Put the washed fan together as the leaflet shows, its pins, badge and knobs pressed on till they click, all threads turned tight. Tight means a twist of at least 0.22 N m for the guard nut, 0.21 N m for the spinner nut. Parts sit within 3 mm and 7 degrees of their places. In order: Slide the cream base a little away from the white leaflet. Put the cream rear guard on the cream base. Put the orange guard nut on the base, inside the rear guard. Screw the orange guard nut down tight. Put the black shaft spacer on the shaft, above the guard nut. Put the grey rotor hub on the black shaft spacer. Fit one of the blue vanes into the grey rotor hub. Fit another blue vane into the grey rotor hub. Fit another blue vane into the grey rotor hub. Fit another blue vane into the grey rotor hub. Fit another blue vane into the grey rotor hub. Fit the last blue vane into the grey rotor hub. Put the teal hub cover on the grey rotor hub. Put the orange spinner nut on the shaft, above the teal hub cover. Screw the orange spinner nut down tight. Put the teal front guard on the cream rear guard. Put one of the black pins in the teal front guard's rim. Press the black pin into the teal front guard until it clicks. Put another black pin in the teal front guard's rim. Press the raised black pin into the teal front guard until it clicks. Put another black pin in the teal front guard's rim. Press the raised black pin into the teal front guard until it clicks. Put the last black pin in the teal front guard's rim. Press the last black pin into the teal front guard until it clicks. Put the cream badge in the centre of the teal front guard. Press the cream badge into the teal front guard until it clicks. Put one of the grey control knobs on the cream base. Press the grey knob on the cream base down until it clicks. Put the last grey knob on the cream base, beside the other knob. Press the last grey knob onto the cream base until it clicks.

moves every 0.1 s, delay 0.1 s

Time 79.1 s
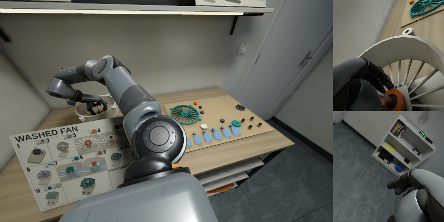C540 R609571188499600500597501525096t517487622i529606623m506607625r482607621e531532108 L396609381500600500444500417043t517485624i526424625m506425625r487460564e457534343 E576540

L500500501499452500500t500503500i500497500m500497500
L500500500500446500500t500502500i500497500m500497500
L500500500500445500500t500501500m500497500r500500501
L500500500499445500500r500500502e554506516
L501501500499447500500t500496500i500503500m500504500r500500502
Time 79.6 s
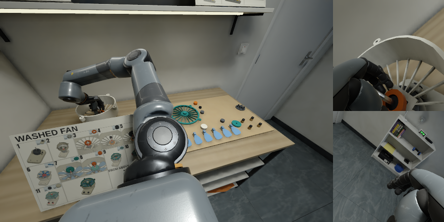C540 R609571188499600500597501525096t517487622i529606623m506607625r482607621e531532109 L395608381501600500537500407050t517487624i527421625m506420625r487460565e482533353 E576540

L501501500499458501500t500494500i500505500m500506500
L500500501499471501500r500500501
L500500501499485501500t499500500i500505500m500506500
Li500505500m500506500
L500501502t501499500i500501500m500501500
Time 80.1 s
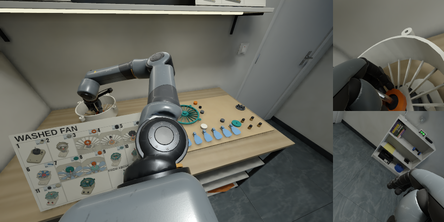C540 R609571188499600500597501525096t517487622i529606623m506607625r482607621e531532109 L396608381499600501575501434042t516485624i526426625m506428625r487460567e494535355 E576540

Lt501494500i500501500m500501499r500500499
L501501500500502499500t502489498i500502499m500502498r500500497
L501501500500510499500t502486498i500504499m500504498
L500501501500522500500t501488498r500500497
L500500502501537500500i500506499m500506499r500500497
